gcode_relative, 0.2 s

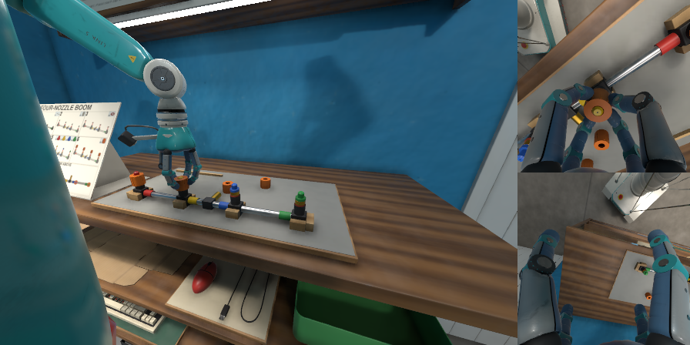R 418 -21 360, 0 0 -100, 0 100 0, 126, tips 0 -73 123, 72 0 123, 0 72 123, -72 0 123. L 271 483 80, 0 1 -100, -62 78 1, 21, tips 0 15 122, 25 0 124, 0 -19 123, -12 0 120. Base. Head 47 19. Camera 140 69 234, 64 69 -33, 73 -68 0

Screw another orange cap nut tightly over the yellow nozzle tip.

T2 G91 G1 X0.8 Y0.5 Z0.6 A0.3 B-0.1 C-8.9 S5.6
T2 M100 (middle) 1.0 0.0 -0.5
T2 M100 (ring) -0.7 0.0 1.0
